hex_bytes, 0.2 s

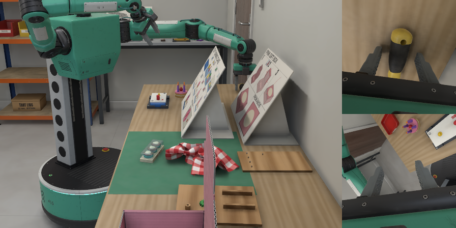R -80 276 1788, 39 75 53, -44 66 -61, 59. L 359 563 1964, -1 100 1, 100 1 -4, 62. Base. Camera 582, 0 34 94, 100 1 0

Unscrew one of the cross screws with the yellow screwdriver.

8008008008008008007657FE7F68358008008006F6800800800
